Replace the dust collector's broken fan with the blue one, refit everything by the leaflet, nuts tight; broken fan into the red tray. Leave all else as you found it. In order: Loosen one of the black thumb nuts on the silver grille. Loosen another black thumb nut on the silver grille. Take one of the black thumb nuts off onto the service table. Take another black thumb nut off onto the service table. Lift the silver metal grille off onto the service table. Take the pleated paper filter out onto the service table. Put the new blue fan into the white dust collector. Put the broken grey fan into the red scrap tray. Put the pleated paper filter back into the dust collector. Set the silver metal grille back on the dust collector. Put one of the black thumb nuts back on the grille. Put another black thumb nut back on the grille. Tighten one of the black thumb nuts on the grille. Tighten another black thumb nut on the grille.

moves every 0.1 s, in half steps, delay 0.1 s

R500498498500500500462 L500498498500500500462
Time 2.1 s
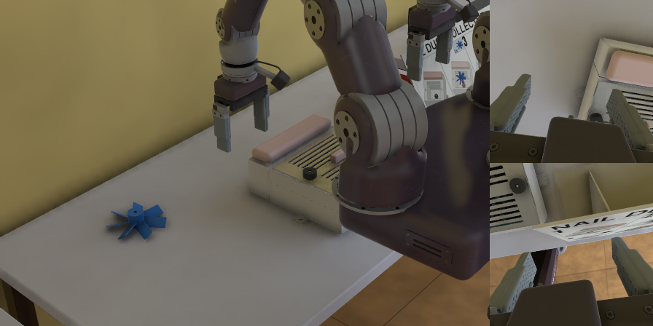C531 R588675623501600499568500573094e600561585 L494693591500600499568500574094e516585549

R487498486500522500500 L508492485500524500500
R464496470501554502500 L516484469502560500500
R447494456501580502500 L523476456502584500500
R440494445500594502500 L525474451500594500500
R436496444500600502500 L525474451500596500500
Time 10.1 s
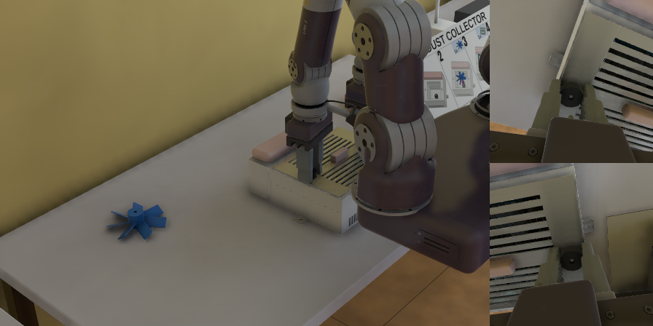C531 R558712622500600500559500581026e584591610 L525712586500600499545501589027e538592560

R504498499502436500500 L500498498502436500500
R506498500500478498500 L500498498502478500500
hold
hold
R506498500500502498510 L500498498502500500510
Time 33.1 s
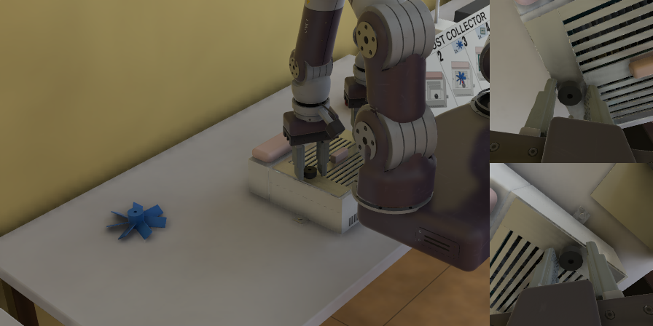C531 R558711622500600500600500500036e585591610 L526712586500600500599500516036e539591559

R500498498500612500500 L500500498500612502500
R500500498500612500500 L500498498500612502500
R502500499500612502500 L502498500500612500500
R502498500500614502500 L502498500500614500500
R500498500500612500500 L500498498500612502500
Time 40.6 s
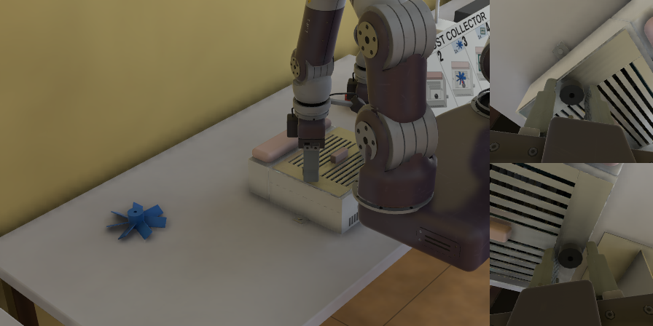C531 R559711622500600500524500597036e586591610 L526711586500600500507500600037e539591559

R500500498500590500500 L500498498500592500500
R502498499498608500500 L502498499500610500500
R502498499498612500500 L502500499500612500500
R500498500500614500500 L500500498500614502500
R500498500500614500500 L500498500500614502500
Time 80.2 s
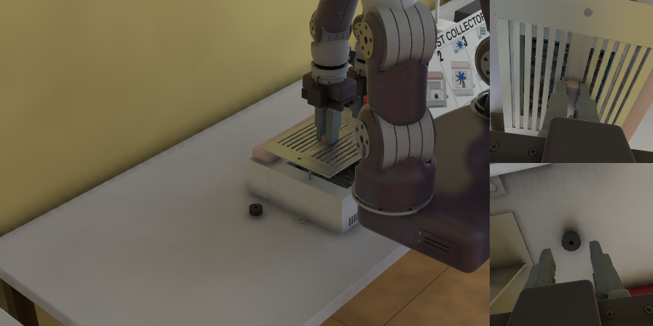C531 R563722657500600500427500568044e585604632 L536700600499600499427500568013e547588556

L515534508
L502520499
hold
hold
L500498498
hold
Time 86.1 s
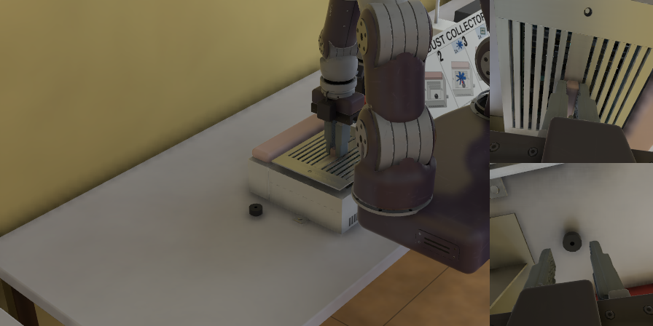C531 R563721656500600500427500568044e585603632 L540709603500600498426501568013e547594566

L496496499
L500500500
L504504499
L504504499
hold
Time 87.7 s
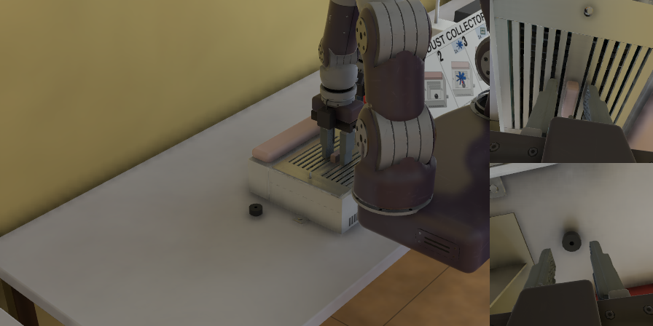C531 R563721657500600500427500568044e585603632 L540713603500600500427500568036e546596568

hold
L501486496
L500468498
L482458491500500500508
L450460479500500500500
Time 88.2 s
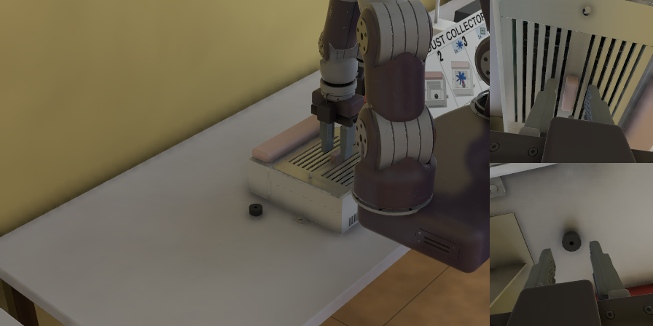C531 R563721657500600500427500568044e585603632 L539709602500600500427500568041e547594565

L421470470
L401486460
L393502457
L393518457
L403538461
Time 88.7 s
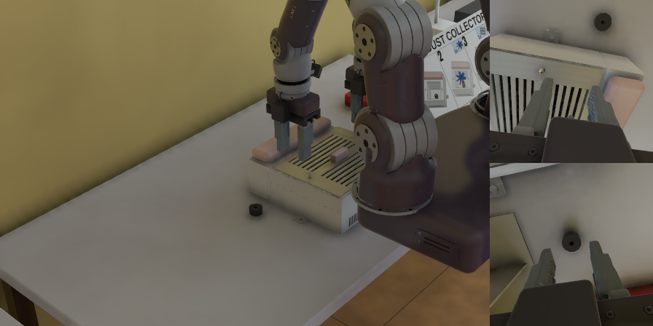C531 R563721657500600500427500568044e585603632 L515705593501600500427501568044e537591558

L416562466
L438570474
L467564485
L487546493
L499520496
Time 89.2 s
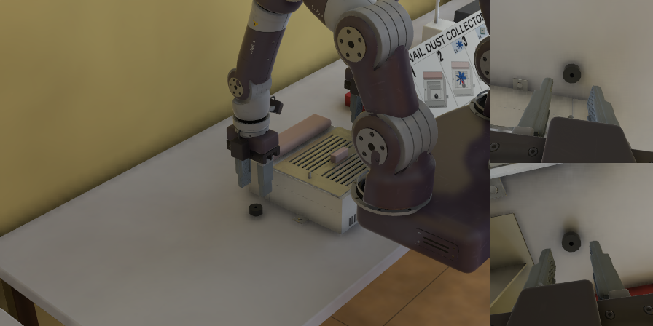C531 R563721657500600500427500568044e585603632 L498721587501600500427501568044e521601562

hold
hold
hold
R502516500500510500500 L500516500500522502500
R502532499500518500500 L500534502500542502500
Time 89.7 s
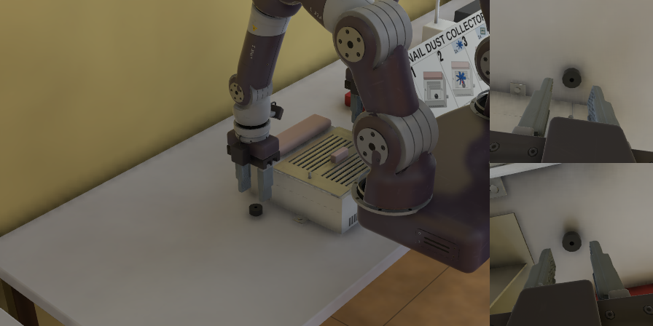C531 R563722657500600500428500569044e585603632 L498722587500600500428500569044e520603563

R502538499500516500500 L501540502500536500500
R502536499500510500500 L502538500500520500500
R502530499 L502530499501510502500
R502520499 L502520499
R502508499
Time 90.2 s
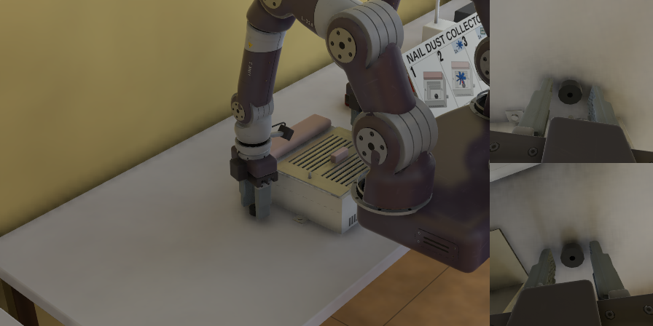C531 R563732657500600499435500576044e581610636 L498732588499600500446500584044e517610568

R500502498500500500460 L500500498500500500460
R500500498500500500460 L500498498500500500460
R500498498500500500461 L500500498500498500473
hold
R500494498 L502496499
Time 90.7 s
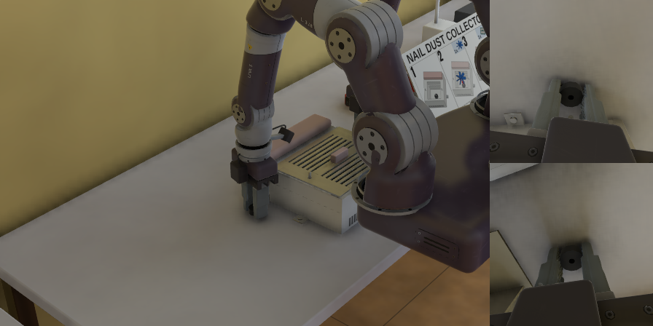C531 R563732657500600499435501576026e581611637 L498733587499600500446500584027e516611568

R499474498502502500500 L502478499
R495450495502508500500 L502452499500502500500
R482424481500520500500 L513428497500512500500
R467408467498530500500 L528410497500522500500
R460402455498536500500 L551408494499528498500
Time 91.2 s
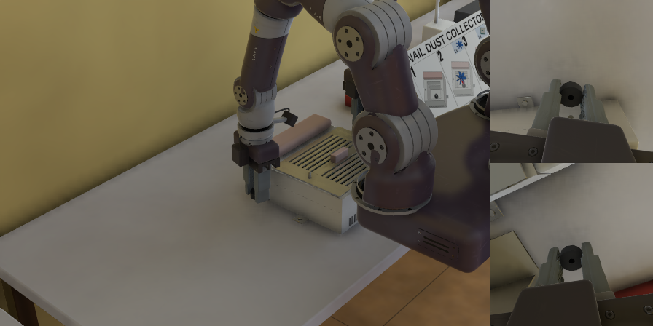C531 R560720654500600501444499583026e584604631 L500721588499600500451499587027e521603564

R457402448498538501500 L569416495499532498500
R461402443496538501500 L582426496499534498500
R468402438496538499500 L585436497499534498500
R478406433496538499500 L575460496499528498500
R490414427496538501500 L556480498500520498500
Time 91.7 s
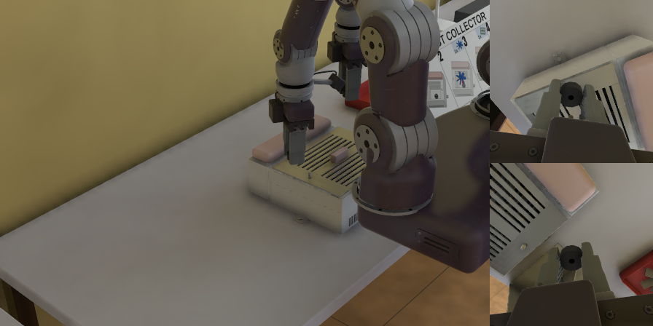C531 R550693639500600501477499597026e591589614 L520701587498600500479499598027e539588552

R510440428496532501500 L530492497500510498500
R529474435496530499500 L511498499
R539524452498530500500e516490485 Le500500500
R539566469499530498500
R527572482498528500500
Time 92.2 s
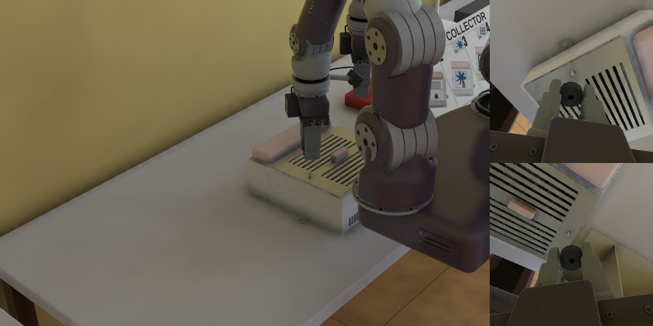C531 R556688624500600500507500600026e602583603 L525700586499600500486500599027e544586549

R515560491500522500500
R507532498500512500500
R502508499
hold
hold
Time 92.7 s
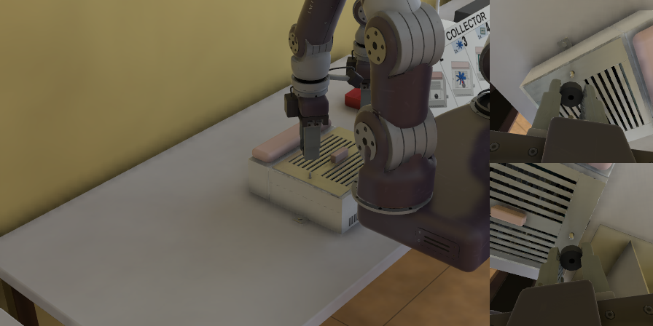C531 R558698622500600500520500598026e596586605 L525700586499600500486500599027e544586549

hold
hold
R500506500 L500504500
R500514498 L501512502
R500526498 L502526500
R502536500 L500536500
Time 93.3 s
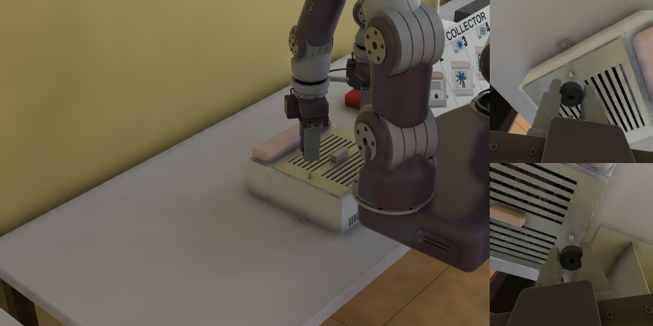C531 R558701622500600500520500598026e593587606 L525702587499600500486500599027e542588551

R502536500 L500532500
R500528498 L500524500
R500520498 L502518499
R502514499 L502514499
R502514499 L500514498500500500500
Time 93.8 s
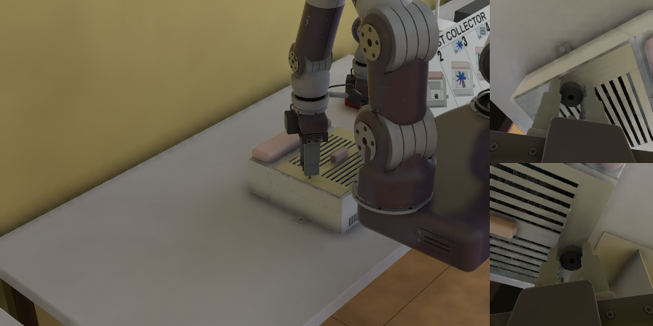C531 R558709622500600500520500598026e588591609 L525709587500600500486500599027e540591556

R502514499 L500514498
hold
R502502500
hold
hold
R502502500500548500500 L500504500500548500500
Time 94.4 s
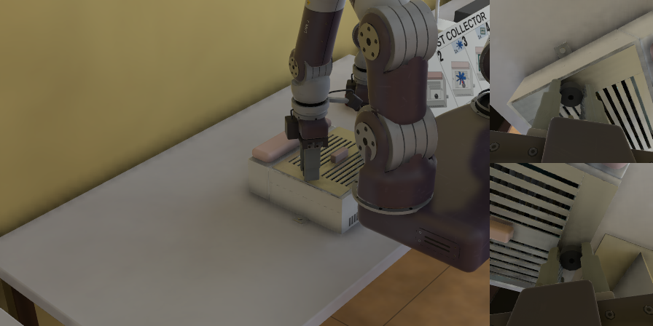C531 R558711622500600500520500598025e586592609 L525711587500600500486500599027e539592558

R502502500500598500500 L500504500500596500500
R502502500498614500500 L500504500500610502500
R502502500498614500500 L500504500500612502500
R502502500498614500500 L500504500500612502500
R502502500498616500500 L500504500500612502500
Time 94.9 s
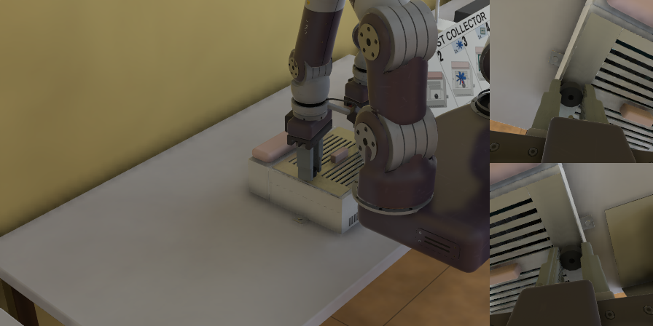C531 R558711622500600500584500554025e586592609 L525711587500600500559500581027e539592558

R502502500498616501500 L500504500500612502500
R502502500498616501500 L500504500500612502500
R502502500498616500500 L500504500499614504500
R502502500500616500500 L500504500499614504500
R502502500500616500500 L500504500500612502500
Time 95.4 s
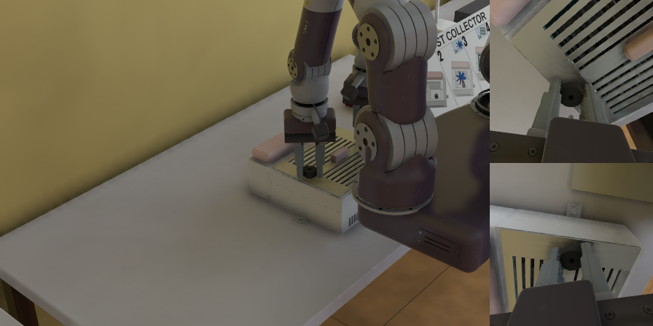C531 R558711622500600500587500450025e586592609 L525712587501600500599500487027e539592558

R502502500498614500500 L500504500500612502500
R502502500498616500500 L500504500499614504500
R502502500498608501500 L500504500499612504500
R502502499498568501500 L500504500500612502500
L500504500501604502500
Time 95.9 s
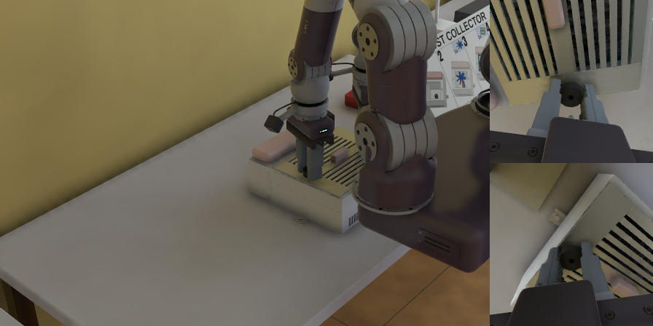C531 R558711622500600500498500400025e586592609 L525712587500600500537500407027e539592558

L500504500501566502500
L500504500500524500500
hold
hold
R502502499498502500511 L500504500500500500510
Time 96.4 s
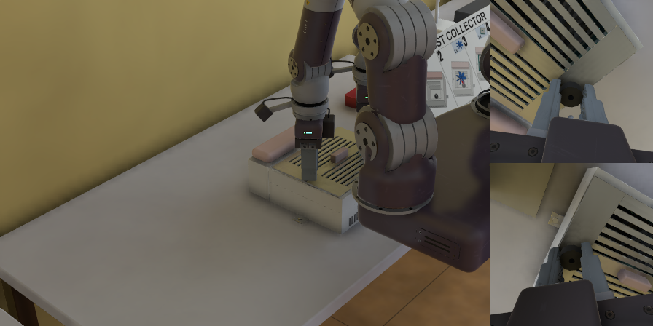C531 R558711622500600501488500401025e586592609 L525712587500600500487500401027e539592558

L500504500500500502509
hold
L502498499
R502498499500492500500 L503498497502492500500
R502498499502452500500 L502498499502452499500
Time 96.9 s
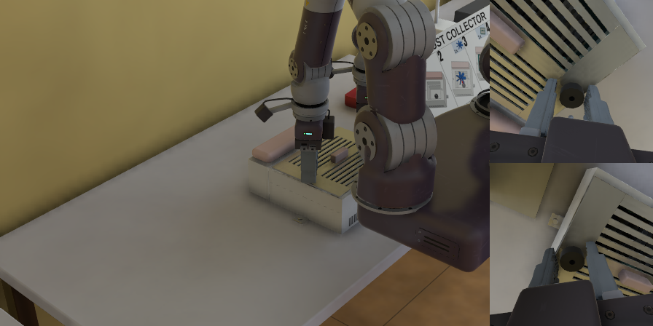C531 R558712622500600500488500401036e586592610 L525712587499600500488500401036e539592558

R500498500502410500500 L500498500500410498500
R500498500500390500500 L500498500500392500500
R500498498500386500500 L500498498500388500500
R500498498500386500500 L502498499500386498500
R502498499500388500500 L502498499500386498500
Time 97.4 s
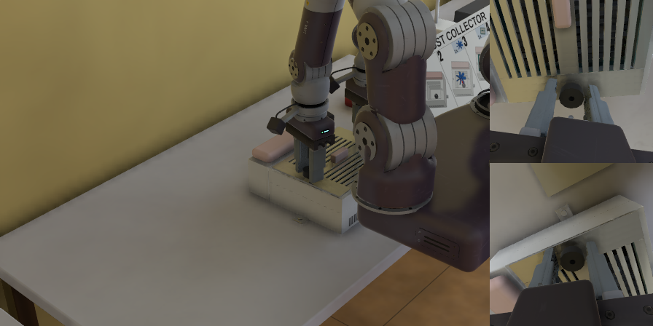C531 R558711622500600500562500422036e586592609 L525712587500600500561500421036e539592558

R502498499500388500500 L500498498500388500500
R502498499502386500500 L500498498500388500500
R500498500502388500500 L502498500500388500500
R500498500500388500500 L502498499500386500500
R500498498500388500500 L500498498502386499500
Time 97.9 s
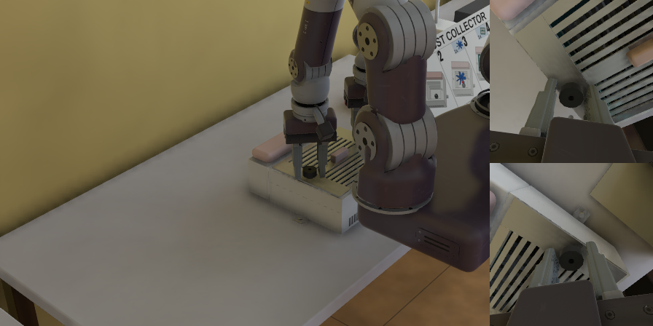C531 R558711622500600500598500518036e586592609 L525712587500600500599500517036e539592558

R502498499502386500500 L500498498502386499500
R502498499502386500500 L500496498500388500500
R502498499500394500464 L502496500500396500464
R500498500500436500500 L502498500500436500500
L500500498500478500500
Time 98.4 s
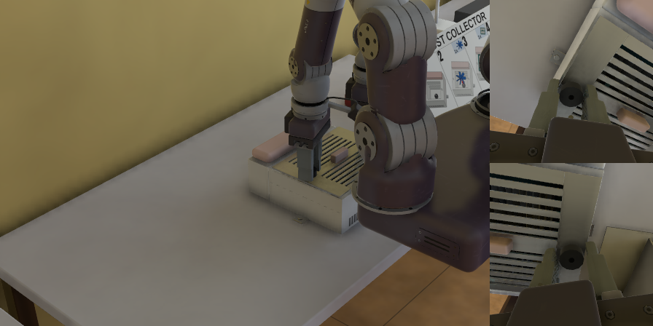C531 R558711622500600499532501595027e587592609 L525711587500600500533500594026e539592558

hold
R500500500500508500500 L502500500500508500500
R500500500500548500500 L502500500500548500500
R500500500500592500500 L502500500500592500500
R500500500500610500500 L500500498500610500500
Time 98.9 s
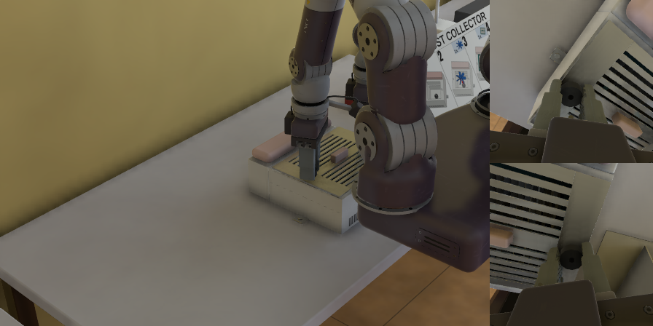C531 R558711622500600500538500593027e586592609 L525711587500600500538500592025e539592558

R500500500498614500500 L500500498500614500500
R500500500498614500500 L500500498500614502500
R502500500500614500500 L500500498500612502500
R502500500500614500500 L500500498498612501500
R502500500498616500500 L500500498498612501500
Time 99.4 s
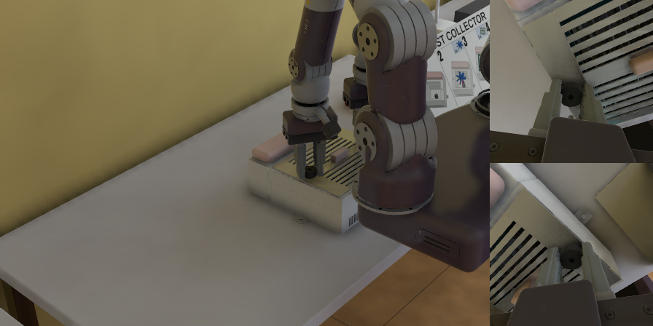C531 R558711622500600500599500512027e586592609 L525711587500600501599500511025e539592558

R502500500498616500500 L500500498500614502500
R502500500498614500500 L500500498500614502500
R502500500500614500500 L500500498500614502500
R502500500500614500500 L500500500499614504500
R502500500498614500500 L500500500501612504500
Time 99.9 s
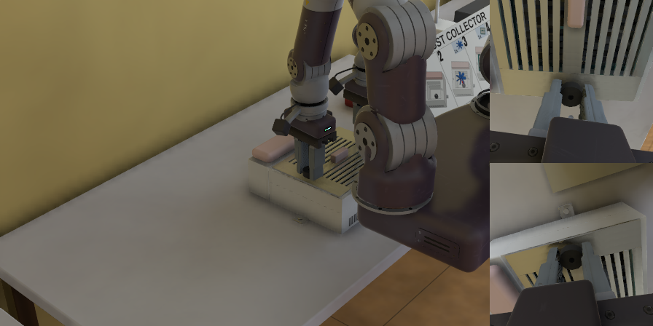C531 R558711622500600500557500418027e586591609 L525711587501600500556499417025e539592558

R502500500498606500500 L500500500501604502500
R502500500498566500500 L500500500501566502500
hold
R502500499500504500500
L500500500502500500500
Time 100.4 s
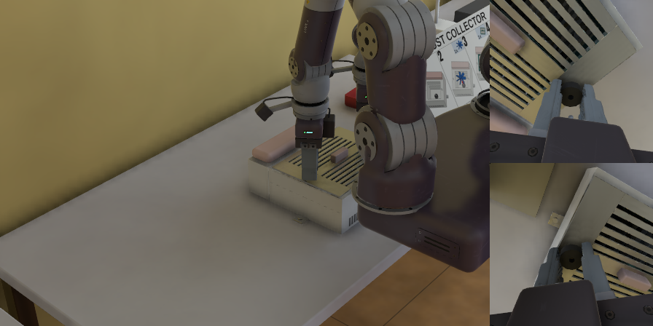C531 R558711622500600500488500401027e586592609 L525711587500600500487500401025e539592558

hold
hold
R502500500500498500510 L500500500502500500511
hold
hold
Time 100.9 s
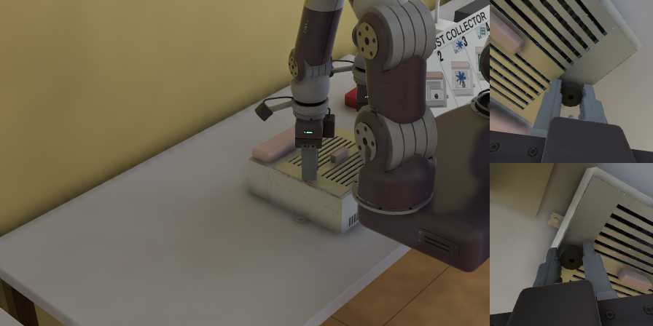C531 R558711622500600500488500401037e586592609 L525712587500600500487500401036e539592558

R500498498
R500498498500492500500 L500498498500492500500
R500498498500452500500 L500498498500452500500
R502498499500410500500 L502498500500408500500
R502498499500392500500 L502498500500390500500
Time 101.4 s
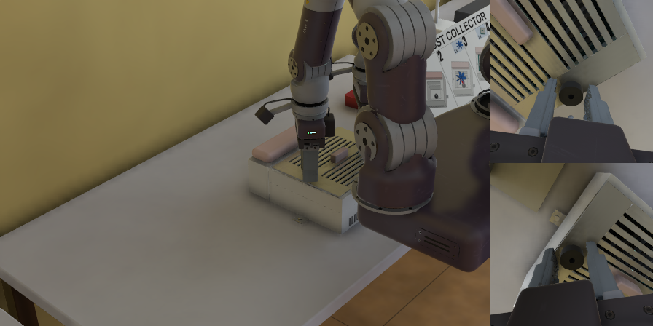C531 R558711622500600500513500401037e586592609 L525712587500600500512500401036e539592558

R502498500500388500500 L500500498500388500500
R500498500502386500500 L500500498502388500500
R500500498502386500500 L502498499502386499500
R500500498500388500500 L502498499500386498500
R502498499500388500500 L500498498500388500500
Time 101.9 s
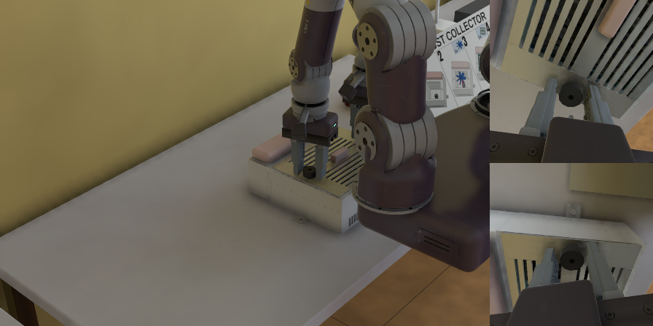C531 R558711622500600500594500465037e586592609 L525712587500600500593500464036e539592558

R502498499500388500500 L500498500500388500500
R500500498500388500500 L502500500500388498500
R500500500502386500500 L502500499500388498500
R502498500502386500500 L500498498500388500500
R502498499502386500500 L500498498502386500500
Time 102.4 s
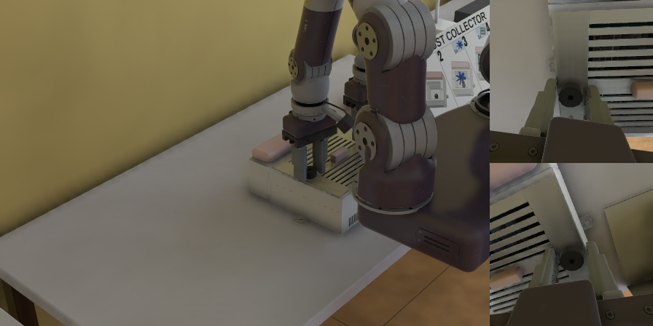C531 R558711622500600500575500566037e586592609 L525712587500600499576500565036e539592558

R500498498500396500464 L502498499502394500464
R500500498500436498500 L502498499500436498500
L500498500500480500500
R502500500500498500500
R502500500500508500500 L500500500502508500500
